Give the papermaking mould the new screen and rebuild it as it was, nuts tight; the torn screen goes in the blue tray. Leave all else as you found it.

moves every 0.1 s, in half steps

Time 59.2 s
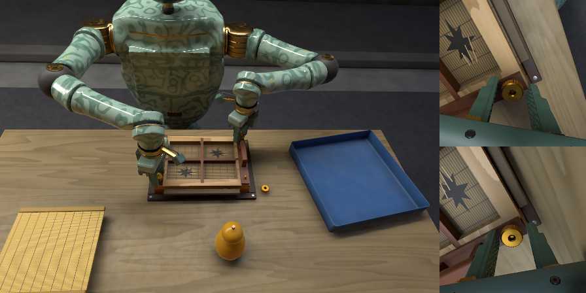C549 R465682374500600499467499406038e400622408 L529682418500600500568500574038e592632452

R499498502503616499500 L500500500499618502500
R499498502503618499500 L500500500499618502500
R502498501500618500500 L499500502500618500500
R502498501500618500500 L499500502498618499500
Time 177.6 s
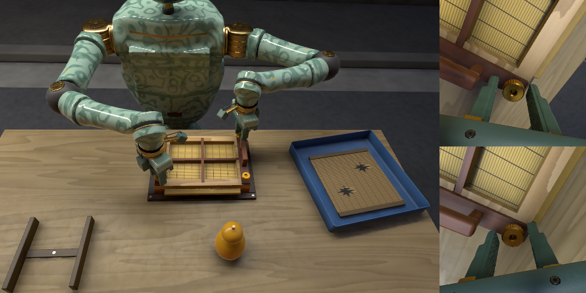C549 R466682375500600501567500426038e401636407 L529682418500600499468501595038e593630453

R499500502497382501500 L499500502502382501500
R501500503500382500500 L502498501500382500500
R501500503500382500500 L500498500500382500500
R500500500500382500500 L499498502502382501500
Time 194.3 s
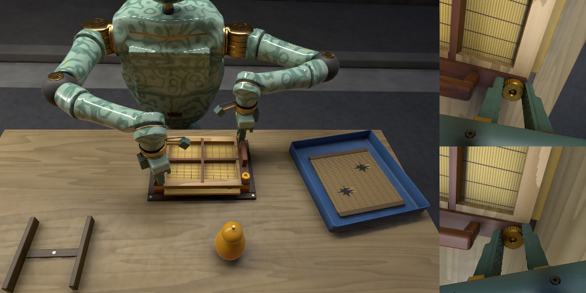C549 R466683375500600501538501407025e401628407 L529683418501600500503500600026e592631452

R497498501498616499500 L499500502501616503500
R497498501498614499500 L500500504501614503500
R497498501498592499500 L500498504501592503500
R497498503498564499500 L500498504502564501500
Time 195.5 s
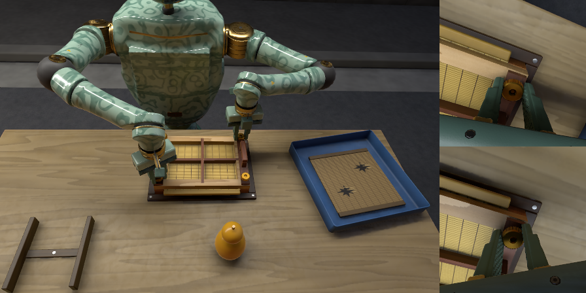C549 R465683374500600500412500453025e402616409 L529683418500600500600500508026e592638452

R500496504501604498500 L498498504500604500500
R500496504501584498500 L498498504499586502500
R502496505501562498500 L498498504499562502500
R502496505501536498500 L498498504499536502500
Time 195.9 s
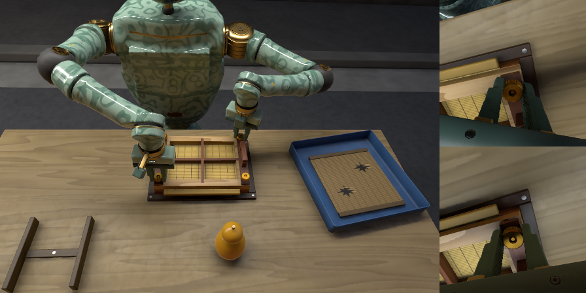C549 R465683374500600499400500503025e404611410 L530683418500600500590500457025e592641452

hold
hold
hold
hold
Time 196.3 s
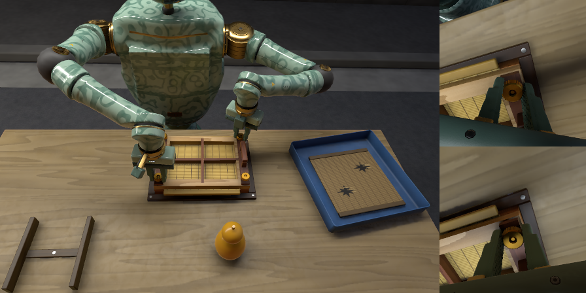C549 R465683374500600500400500505025e404611410 L530683418500600500589500455025e592642452

R502496505501528498500 L498498504500526500500
R502496505501552498500 L498498504500550500500
R502496505501580498500 L498498504499580502500
R502496505501602498500e508484506 L497498503499602502500e493530497
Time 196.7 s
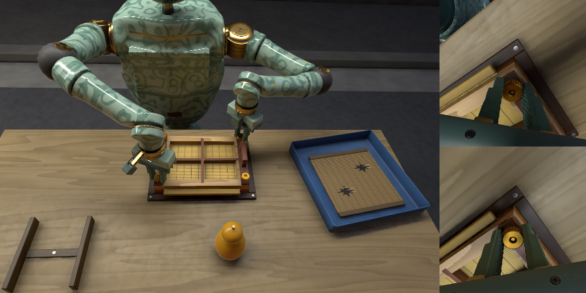C549 R465683374500600499410500544026e405608411 L530683418500600500565500424025e591644452

R502496505501614498500e508492501 L497498503499614502500
R503496503501612498500 L497498503499612502500
R502496501501592498500 L496498505499594502500
R502496501501566498500 L496498505500572500500
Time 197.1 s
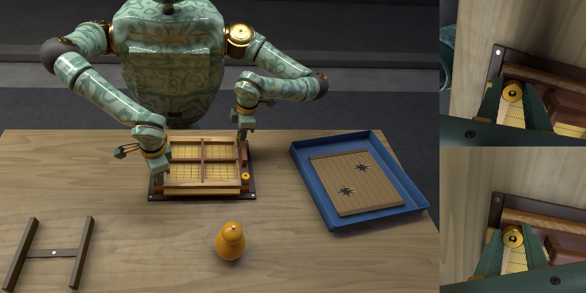C549 R465683375499600500454500589025e407606412 L530683418500600499510499400027e590649451

R501496503498538499500 L496498505502544501500
R502496501498518499500
hold
hold
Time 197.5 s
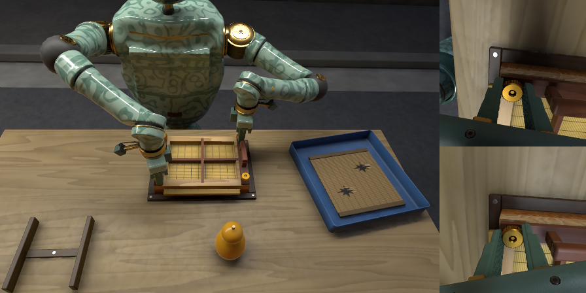C549 R465683375499600500465500594025e407605412 L530683418501600500494500400026e590650451

R502496501501508498513
hold
R499498502500506500500
hold
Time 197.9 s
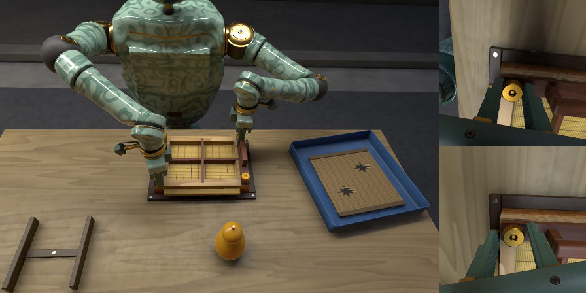C549 R465683374500600500468500595038e408604412 L530683418500600500493500400026e590650451

hold
hold
R498498504498486499500
R498498504498462499500
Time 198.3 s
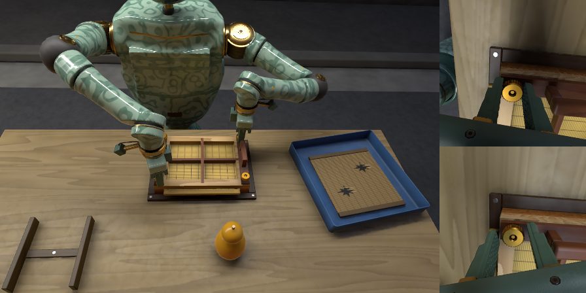C549 R465683375500600499461501592038e407604412 L530683418500600500493500400026e590650451

R499500502500434500500
R500500500500410500500
R499500502499396502500
R499498502499392502500
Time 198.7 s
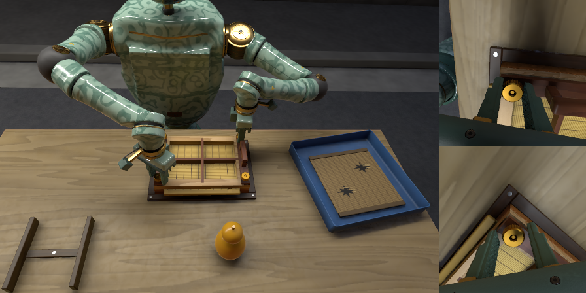C549 R465683375500600500411500546038e404611410 L530683418500600500493500400026e590650451

R499498502500392500500
R499500502500392500500
R499500502498392499500
R499500502498390499500
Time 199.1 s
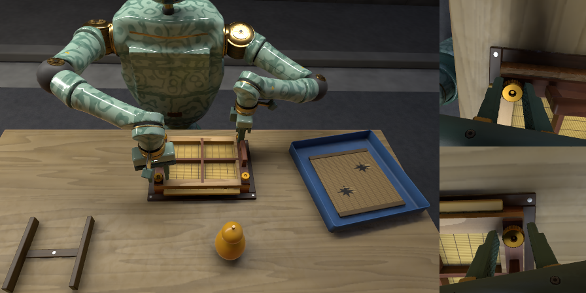C549 R465683375501600500406501466038e401618408 L530683418500600500492500400026e590650451

R499500502499390502500
R499498502499392502500
R499498502500406500500
R497500501500428500500
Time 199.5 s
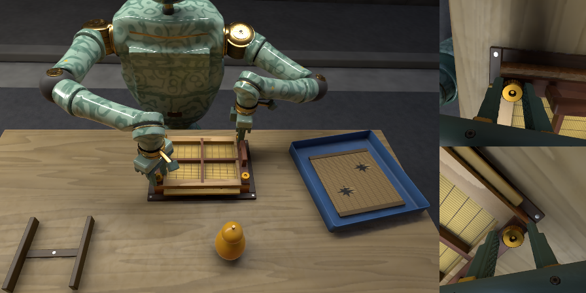C549 R465683375501600501455501411038e400626407 L529683418500600500492500400026e590650451

R499500502497456501500
R499498502498482499500
R499498502
hold
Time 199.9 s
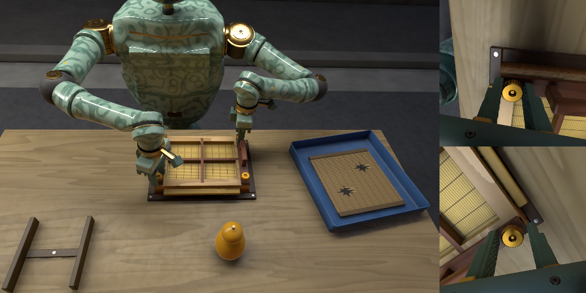C549 R465683375501600500468500405038e399627407 L529683418500600500492500400026e590651451

R499500502499500502474
hold
R500498500500500500500
hold
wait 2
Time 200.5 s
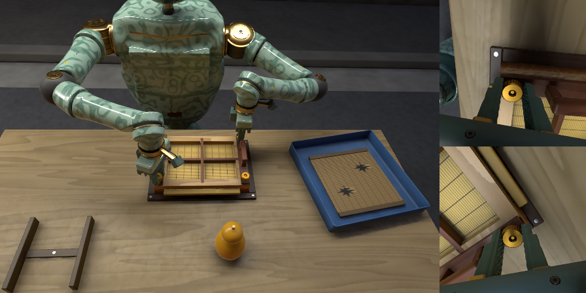C549 R465683375501600500468500405024e400627407 L529683418500600500492500400026e590651451

R499498502500522500500
R499498502500546500500
R500498500500580500500
R499498502501608498500
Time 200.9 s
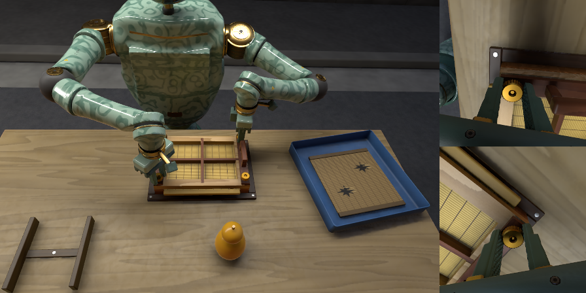C549 R466683375500600500436500423027e400625407 L530683418500600500492500400026e590651451

R499498502501616498500e504458506
R499498502500612500500
R499498502500590500500
R501498503501566498500
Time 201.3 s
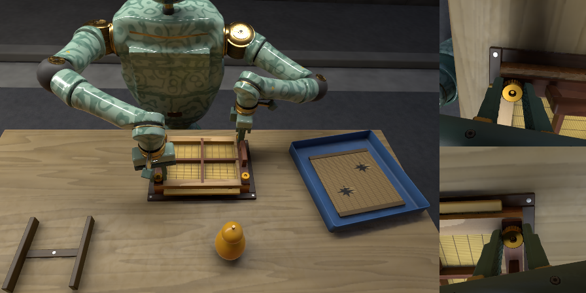C549 R465683375500600499403500477026e401618409 L530683418500600500492500400026e590651451

R501498503501540498500
hold
hold
R501498503500508500510 L498498504500502500510
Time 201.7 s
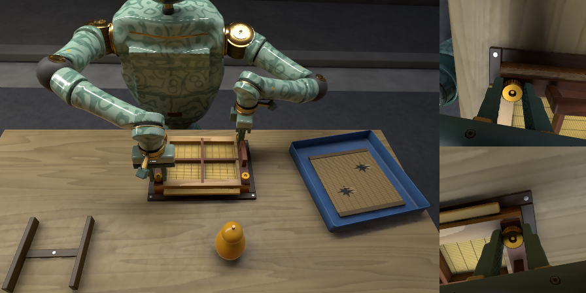C549 R465683375500600500400500491029e401616409 L530683418500600500491500400027e590651451

R501498503500508500509 L498498504500502500509
R499498502
hold
hold
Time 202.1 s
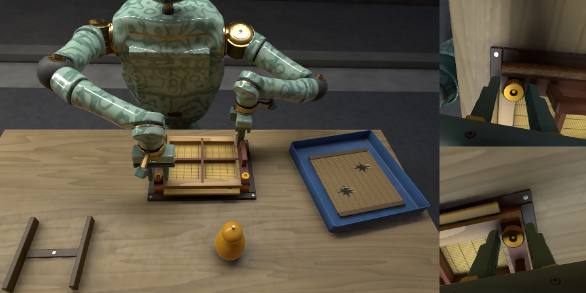C549 R465683375500600499400500494035e402616409 L529683419500600500491500400035e590650451

L499500502
R499498502
R499494502 L499496502
R499490502 L500492500
R499478502 L500480500
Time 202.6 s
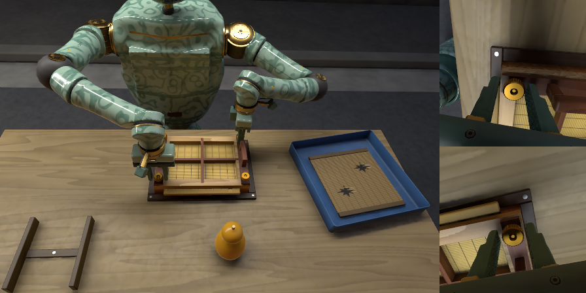C549 R465682375500600500400500494035e402616409 L529682419500600500491500400035e590650451

R499462502 L501466503
R494448504 L506450502
R483440510 L514440504
R468434519 L529434504
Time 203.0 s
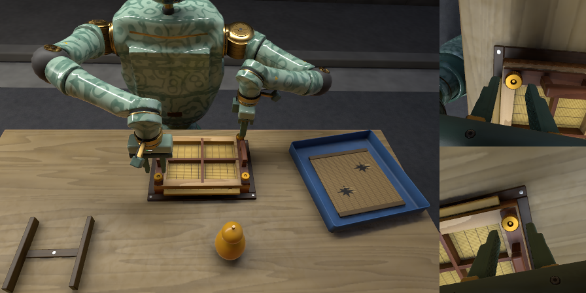C549 R464672376500600499400500494035e400610411 L531672419500600500491500400035e591642450

R454432526 L543432505e522442531
R446436529 L549436508
R446444529500500500525 L551442508500500500525
R458458521 L540458504
